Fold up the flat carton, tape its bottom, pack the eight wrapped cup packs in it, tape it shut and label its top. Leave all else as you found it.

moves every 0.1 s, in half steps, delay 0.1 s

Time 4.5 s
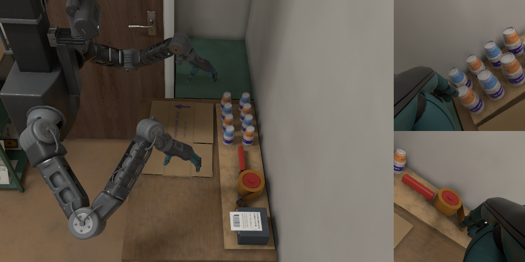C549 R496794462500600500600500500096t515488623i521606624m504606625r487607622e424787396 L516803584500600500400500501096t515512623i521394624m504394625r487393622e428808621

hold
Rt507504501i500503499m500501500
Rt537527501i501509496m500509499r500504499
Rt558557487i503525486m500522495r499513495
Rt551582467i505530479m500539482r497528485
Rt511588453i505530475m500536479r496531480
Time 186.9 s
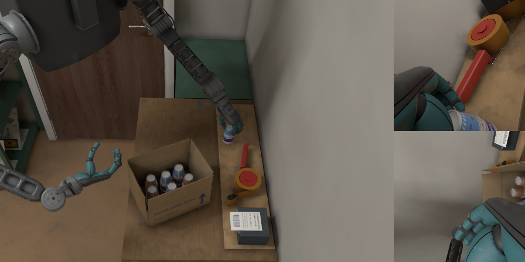C549 R436752444523455586589546500052t515513624i521581626m504581625r488581622e325725427 L547822530509599511424500565037t515479624i521428625m504426625r487432622e468737600

L501366496500504500500
L494356489500518500500
L483356477500534500500
L473362464502554500500
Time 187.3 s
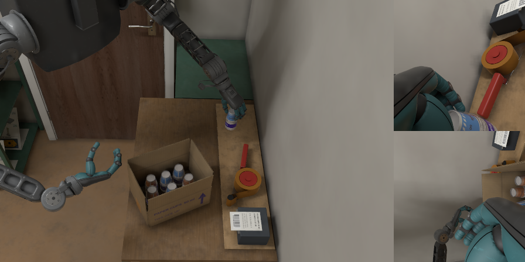C549 R436752444523455586589546500052t515513624i521581626m504581625r488581622e325725427 L546795529510599510429500570036t515479624i521428625m504426625r487432622e470729611

L463370450502566502500
L446396429502574502500
L430426409500576502500
L420464397502572500500e582472465
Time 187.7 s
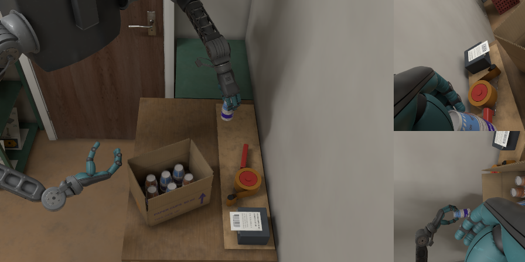C549 R437752444523455586589546500052t515513624i521581626m504581625r488581622e325725427 L539773520513599507461499592036t515479624i521428625m504426625r487432622e487709620

L421490393502566500500e557528442
L415504387500564500500e536568422
L414506384500564502500e528582407
L412504382502564502500e524582392
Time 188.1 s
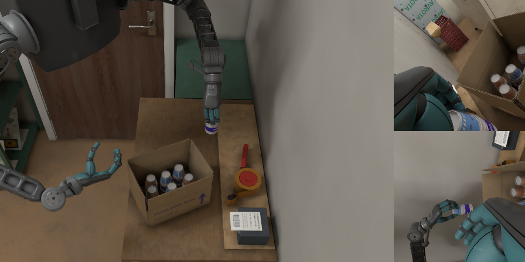C549 R436752444523455586589546500052t515513624i521581626m504581625r488581622e325725427 L520769496516599500515497599036t515479624i521428625m504426625r487432622e500711609

L412504382502564500500e520576380
L412504382500564500500
L414506384500564500500
L414504384502564500500
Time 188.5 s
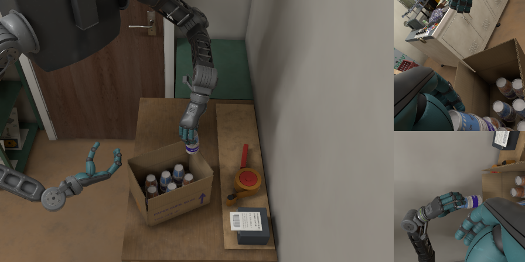C549 R436752444523455586589546500052t515513624i521581626m504581625r488581622e325725427 L502770472515599495557496582036t515479624i521428625m504426625r487432622e504727585

L412504382502564500500
L412504382500564500500
L415504389500560500500
L444502427500540500500
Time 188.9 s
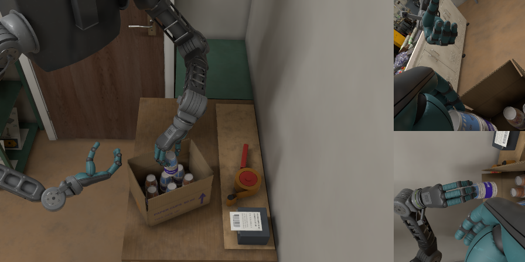C549 R436752444523455586589546500052t515513624i521581626m504581625r488581622e325725427 L483771448512599490587495549036t515479624i521428625m504426625r487432622e505732555

L476500470
L500502500500502500500
L502500502
L502504500500500502500
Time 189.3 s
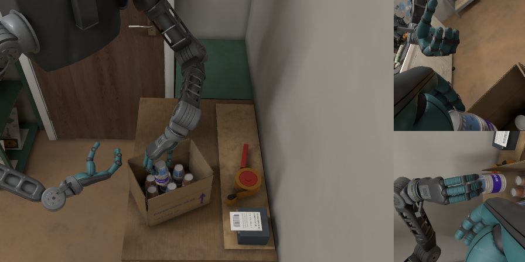C549 R436752444523455586589546500052t515513624i521581626m504581625r488581622e325725427 L478771442511599489593494537036t515479624i521428625m504426625r487432622e503732541

L504538501
L506580499
L504614499
L502630500
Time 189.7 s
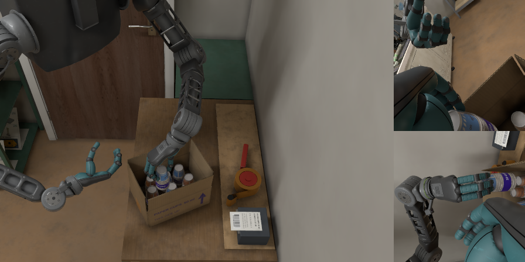C549 R436752444523455586589546500052t515513624i521581626m504581625r488581622e325725427 L479781442510599489593495537036t515479624i521428625m504426625r487432622e501733542

L500636502
L500636502
L500632502
L500624502
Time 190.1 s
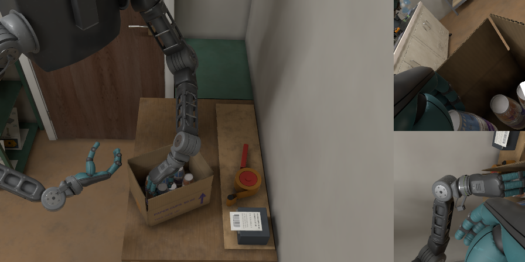C549 R436752444523455586589546500052t515513624i521581626m504581625r488581622e325725427 L479809442510599489593495537036t515479624i521428625m504426625r487432622e494737540

L498594502
L500560500
L502532500
L500518500t500492499i499505500m500503500
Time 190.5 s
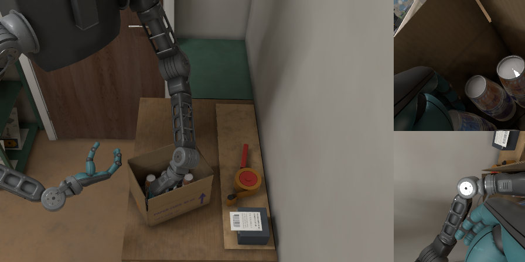C549 R436752444523455586589546500052t515513624i521581626m504581625r488581622e325725427 L479826442510599489593495537036t515479624i521428625m504426625r487432622e488739533

L500508500t500497500i500502500m500501500
Lt500501500i500498500m500499500r500499500
Lt500502500i500496500m500496500r500497500
Lt500503500i500495500m500495500r500495500
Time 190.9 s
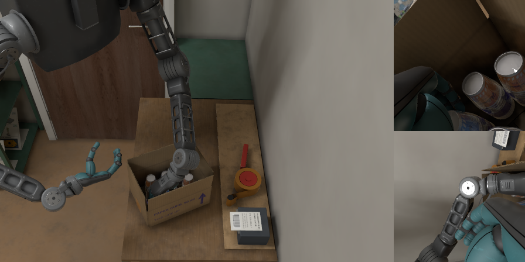C549 R436752444523455586589546500052t515513624i521581626m504581625r488581622e325725427 L479827442510599489593495537040t515481624i521427625m504426625r487432622e487739532

Lm500496500
Lm500499500
L500498500t500502500i500499500r500493500
Lt500501500i500499500
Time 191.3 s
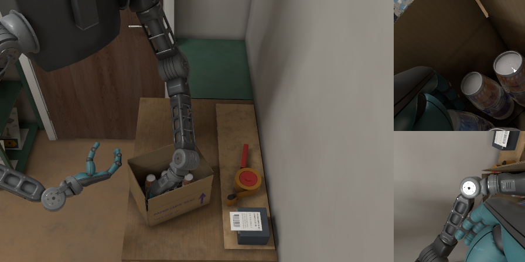C549 R436752444523455586589546500052t515513624i521581626m504581625r488581622e325725427 L479827442510599489593495537046t515484625i521423625m504422625r487427622e487739532

L500488500
L500466500i500499500
L502436500
L502410500
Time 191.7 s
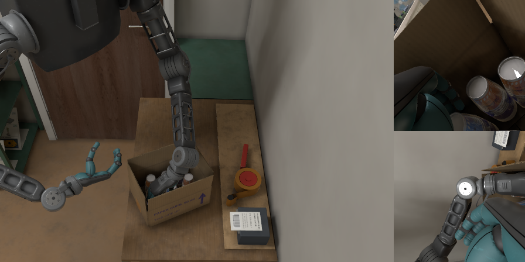C549 R436752444523455586589546500052t515513624i521581626m504581625r488581622e325725427 L479823442510599489593495537047t515484624i521422625m504422625r487421622e488739534

L502392498
L500386498
L502386498
L500386500
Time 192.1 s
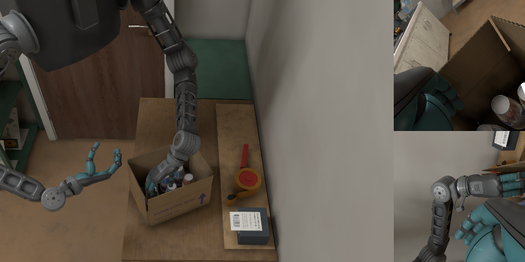C549 R436752444523455586589546500052t515513624i521581626m504581625r488581622e325725427 L479801442510599489593495537047t515485624i521422625m504422625r487421622e494737540

L500406500
L500450500
L500486498
hold
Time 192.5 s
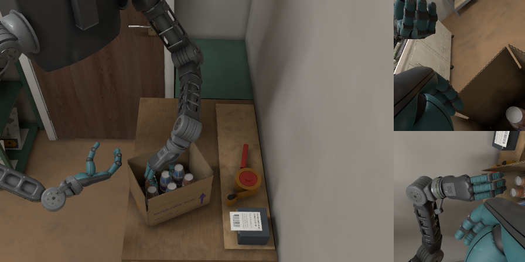C549 R436752444523455586589546500052t515513624i521581626m504581625r488581622e325725427 L479786442510599489593495537047t515485624i521422625m504422625r487421622e499735542

hold
hold
R502500498 L502500498 B499500501
R506500499 L505500497 B497498502
R508500499500502500500 L508500497 B496496503
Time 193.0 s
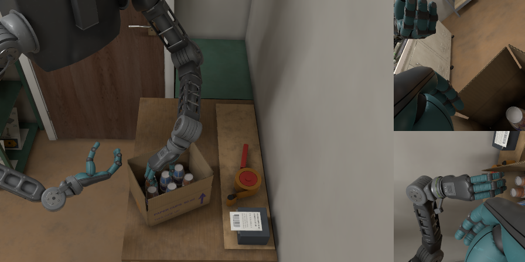C549 R437752444523455586589546500052t515513624i521581626m504581625r488581622e325725427 L479786442510599489593495537047t515485624i521422625m504422625r487421622e499735542

R508500497 L509502495500502500500 B495495504
R512500498500502500500 L511500494 B494494505
R516500498500502500500 L515500494500504500500 B492493506
R517500496500504500500 L517500492 B491492507
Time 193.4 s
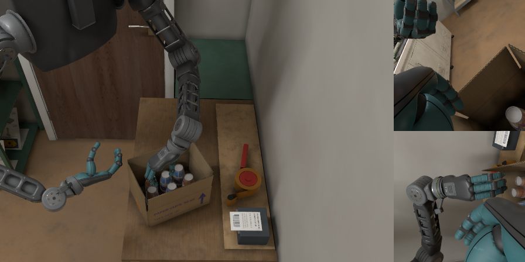C549 R437752444523455586589546500052t515513624i521581626m504581625r488581622e325726426 L479786442510599489593495537047t515485624i521422625m504422625r487421622e497734542

R517502496 L519500493500504500500 B490491507
R521500495500504500500 L522500491 B489490508
R523500495500504500500 L522500489500504500500 B488489509
R523500497500504500500 L523502491 B488489509
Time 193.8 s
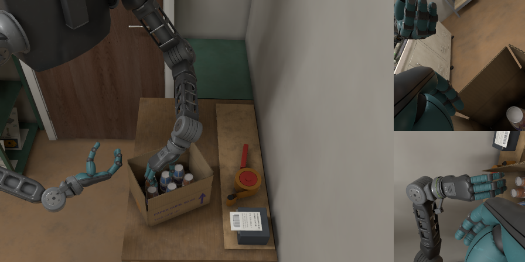C549 R437752443523455586589546500052t515513624i521581626m504581625r488581622e323728425 L479786442510599489593495537047t515485624i521422625m504422625r487421622e492733541

R523500493500504500500 L524498487500504500500 B487489509
R523500493500504500500 L524500487500504500500 B487489510
R523500493500504500500 L524500487500504500500 B487489510
R525498494500504500500 L524500487500504498500 B487489510
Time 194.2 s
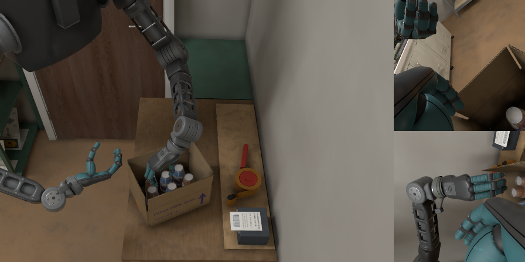C549 R437752444523455586589546500052t515513624i521581626m504581625r488581622e322730423 L479786441510599489593495537047t515485624i521422625m504422625r487421622e485731540

R525500496500504502500 L524500489500504498500 B487489509
R521500495500504502500 L520500487500504500500 B487490509
R521500493500504500500 L522500487 B488491509
R521500495500504500500 L522500491500504500500 B489491508
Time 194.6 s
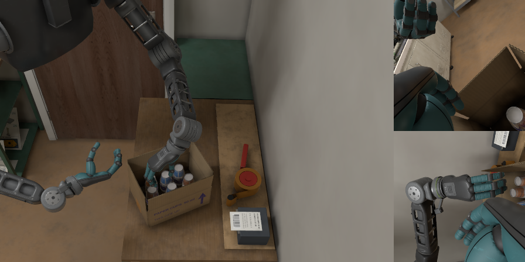C549 R437752443524455586589546500052t515513624i521581626m504581625r488581622e321732422 L479786441510599489593495537047t515485624i521422625m504422625r487421622e478729539

R519500493 L520500489 B489491507
R515500494500502500500 L514500490 B490492506
R513500496500502500500 L513500494500502500500 B492494506
R513500496500504500500 L513500494 B493495505
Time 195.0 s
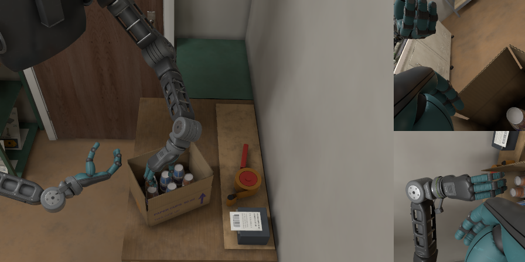C549 R436752443523455586589546500052t515513624i521581626m504581625r488581622e320733420 L479786441510599489593495537047t515485624i521422625m504422625r487421622e473727537

R511500496 L511500494 B494496504
R506500499 L505500495500502500500 B496497503
R504500499 B498498502
hold
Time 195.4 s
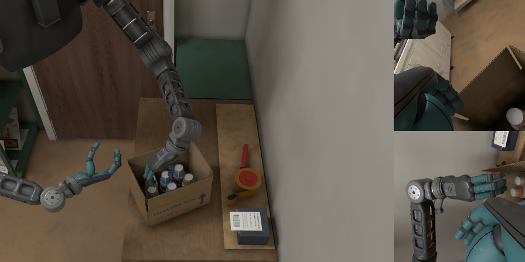C549 R436752443524455586589546500052t515513624i521581626m504581625r488581622e319734420 L479786441510599489593495537047t515485624i521422625m504422625r487421622e470725536

hold
hold
L502500500
hold
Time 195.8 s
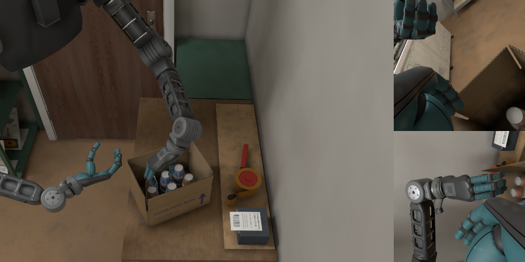C549 R437752443524455586589546500052t515513624i521581626m504581625r488581622e319734420 L479786441510599489593495537047t515485624i521422625m504422625r487421622e470725535

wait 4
Re498504498 Le502506502
R500498500
Re495510495 Le504512503
Re495510495 Le506514503
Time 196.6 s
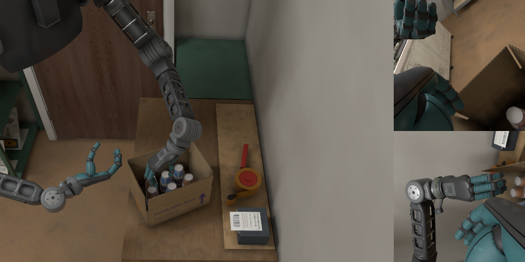C549 R436752443524455586589546500052t515513624i521581626m504581625r488581622e319735420 L479786441510599489593495537047t515485624i521422625m504422625r487421622e470726536

Re495514493 L500500500e505518505
Re495514493 Le506518503
Re493516493 L500498500e506520503
Re493518491 Le508522503
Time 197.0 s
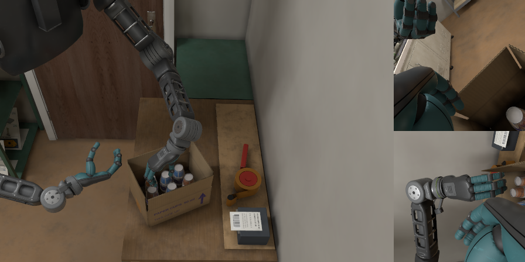C549 R436752443524455586589546500052t515513624i521581626m504581625r488581622e318737418 L479786441510599489593495537047t515485624i521422625m504422625r487421622e471729536

Re493518491 L500498500e508524503
Re494520489 Le508526503
Re494522489 Le508526503
Re492524489 Le510528503
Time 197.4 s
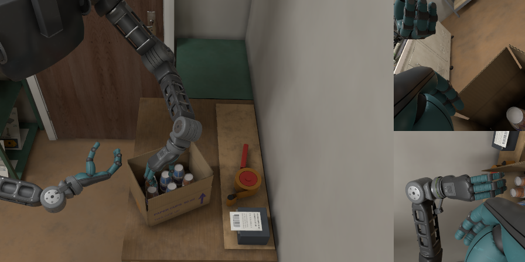C549 R436752443524455586589546500052t515513624i521581626m504581625r488581622e316741417 L479786441510599489593495537047t515485624i521422625m504422625r487421622e472734537

R500498498e492526487 Le510530501
Re492526487 Le508532501
Re494526485 Le508532499
Re494526485 Le508532499
